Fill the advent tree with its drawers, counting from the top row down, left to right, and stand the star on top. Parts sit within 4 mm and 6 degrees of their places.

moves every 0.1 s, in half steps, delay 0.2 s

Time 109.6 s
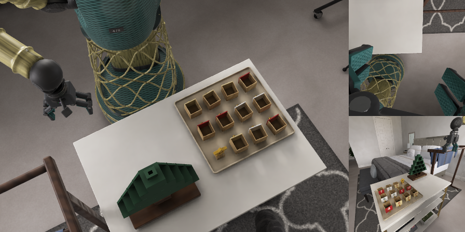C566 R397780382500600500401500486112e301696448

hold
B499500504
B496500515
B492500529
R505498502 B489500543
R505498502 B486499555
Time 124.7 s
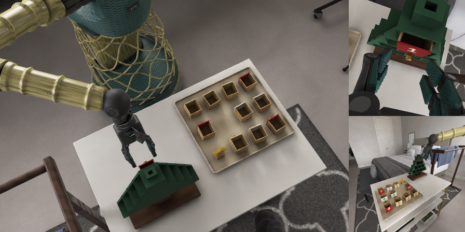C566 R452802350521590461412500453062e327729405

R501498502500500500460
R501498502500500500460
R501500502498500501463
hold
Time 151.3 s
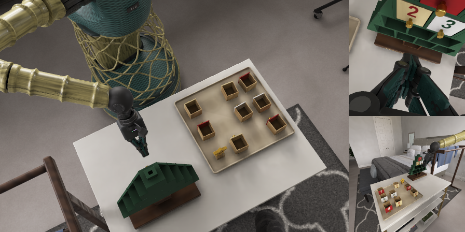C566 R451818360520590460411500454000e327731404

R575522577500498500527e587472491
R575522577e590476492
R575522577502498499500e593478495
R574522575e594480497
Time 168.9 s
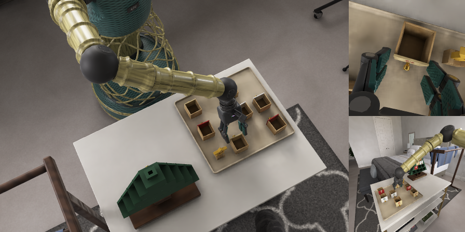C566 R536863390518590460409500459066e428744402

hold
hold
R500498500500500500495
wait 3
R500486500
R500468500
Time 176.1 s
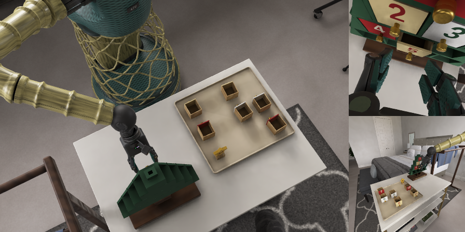C566 R452829350521590461411500454059e332734400

hold
hold
hold
R505498496
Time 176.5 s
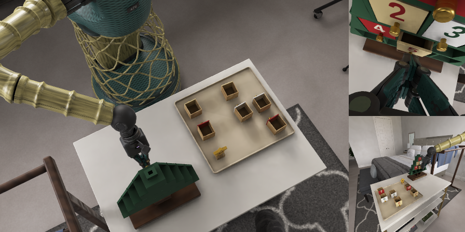C566 R452829350521590461411501454000e332735400

R506498490
R510500484
R511500481498502501500
R509500482
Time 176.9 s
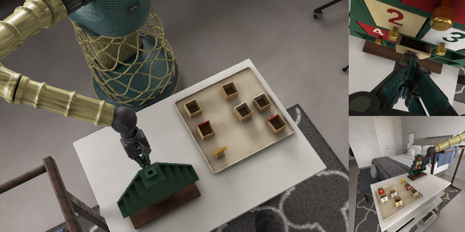C566 R453829348521590461411501454000e333734400

R507498488
R504498494
hold
hold
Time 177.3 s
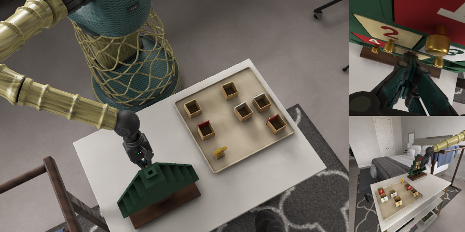C566 R455829345520590460411500455000e336734399

hold
R495498513
R489500528e482502504
R487500546e478502506
R496502560e487496506
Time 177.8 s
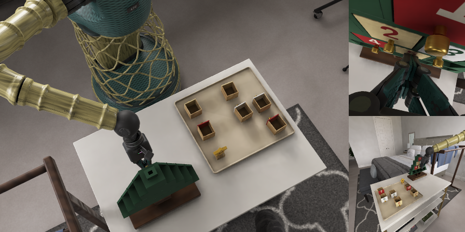C566 R454829346520590460411500455000e335734399

R525508570e522484500
R558512574501500502540e559476494
R580514572503500501540e584474490
R585514565502500499540e593476490
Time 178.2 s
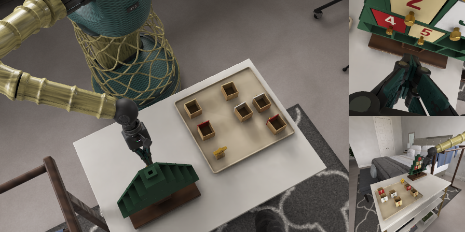C566 R455830358520589460411500455000e334732400

R583512562500500500540e598478490
R583514562500500500525e599482494
R588514562e598486497
R586514563e600490500
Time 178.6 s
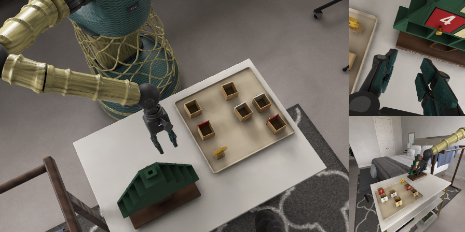C566 R472833372520590460411500455053e354727398

R586514563e599492503
R585514561e599496507
R585514561e600500509
R585514561e597502513
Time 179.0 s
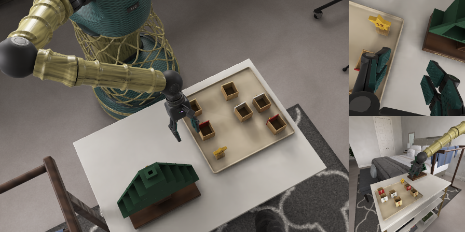C566 R491836386520590460411500455066e377724398

R585514561e599504516
R585514561e596506520
R585514561e595510523
R586514563e593512526
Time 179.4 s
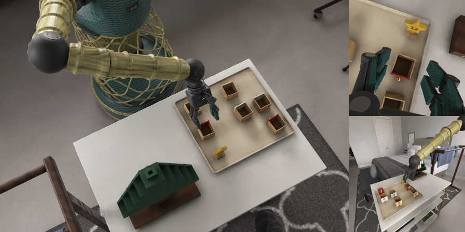C566 R510839399519590460411500455066e399724401

R586514563e592514529
R586512563e588516531
R583514562e587520533
R583514560e585520537
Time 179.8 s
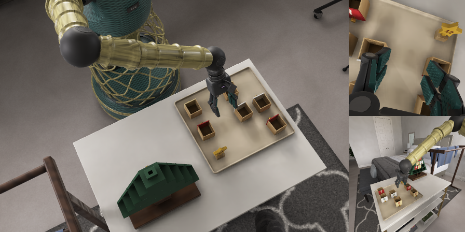C566 R529843412519590461411500455066e420727407

R583516560502498499500e583524538
R582514558e576526538
R571516550e568526536
R559518543e558526532
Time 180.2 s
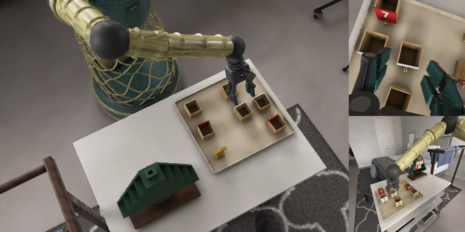C566 R547846426519590461411500455066e440731415

R542518531e542522522
R525518519
R511510508
hold
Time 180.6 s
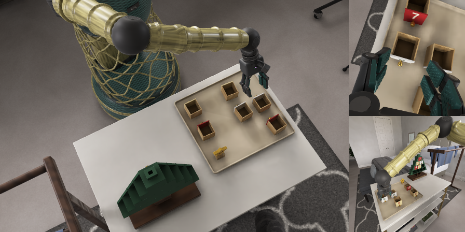C566 R560850435519590461411500455066e452737422

hold
hold
hold
hold
